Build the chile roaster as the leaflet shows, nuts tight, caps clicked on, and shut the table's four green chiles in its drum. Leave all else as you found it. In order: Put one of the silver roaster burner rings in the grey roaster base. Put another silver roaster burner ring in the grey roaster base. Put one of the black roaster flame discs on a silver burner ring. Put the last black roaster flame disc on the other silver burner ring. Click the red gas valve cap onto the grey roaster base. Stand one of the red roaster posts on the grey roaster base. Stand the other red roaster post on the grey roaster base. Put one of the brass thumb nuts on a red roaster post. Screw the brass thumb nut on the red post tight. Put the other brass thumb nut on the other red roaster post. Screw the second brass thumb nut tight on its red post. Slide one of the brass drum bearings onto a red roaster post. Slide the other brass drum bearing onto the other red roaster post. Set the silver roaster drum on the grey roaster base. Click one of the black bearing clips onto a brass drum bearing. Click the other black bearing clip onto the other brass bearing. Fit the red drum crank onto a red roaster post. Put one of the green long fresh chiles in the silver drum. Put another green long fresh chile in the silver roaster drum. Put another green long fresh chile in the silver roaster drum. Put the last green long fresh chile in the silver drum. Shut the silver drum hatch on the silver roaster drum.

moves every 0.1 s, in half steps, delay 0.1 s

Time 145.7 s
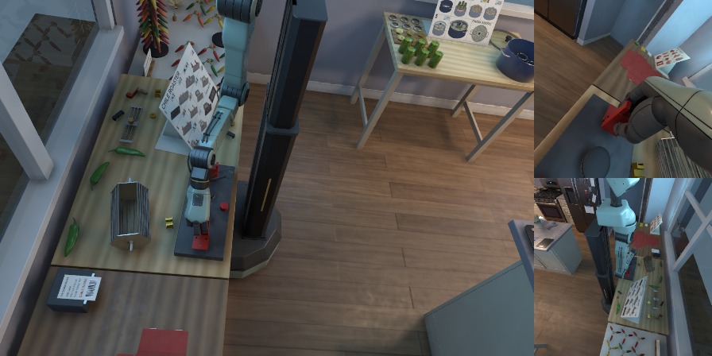C555 R485814403502600494492494400012t520539648i530570651m508571650r486552567e504757520

R500510500
R500508500
R500506500
hold
hold
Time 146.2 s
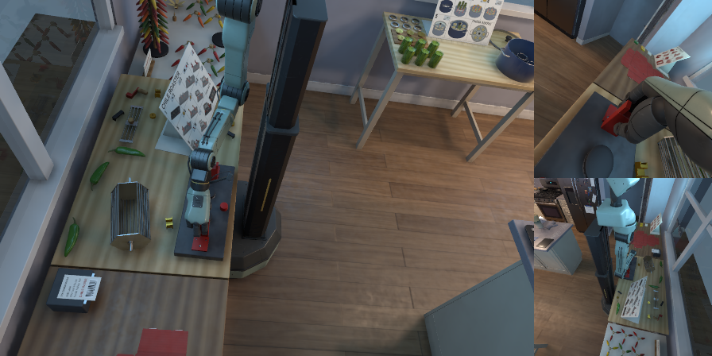C555 R485817403502600494492494401012t520539648i530570651m508571650r486552567e504757520

Rt502515496i499491497m499492497
R500500500t500499500i500499500m500499500
Ri500501500m500501500
R501500502
Rt500500499i499501500m500501500
Rt500499500
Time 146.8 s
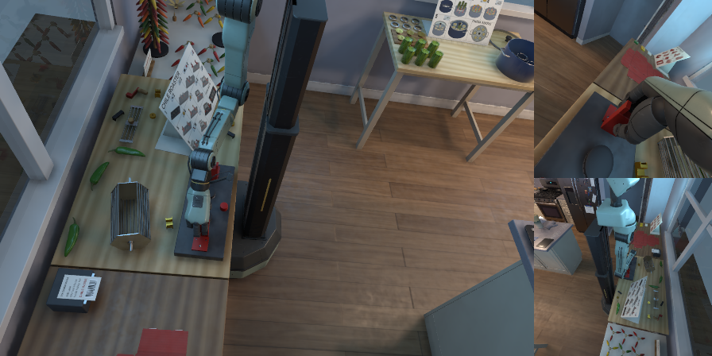C555 R485817403502600494492494401016t519537648i531572651m508572650r486552567e504757521

Rt500495500i499505499m500505499r500500501
Rt500492500i500512499m500509499r500498505
Rt500493500m500509499r500496508
Rt500497500i501505499m500505500r500497508
R500496500m500501500r500499507
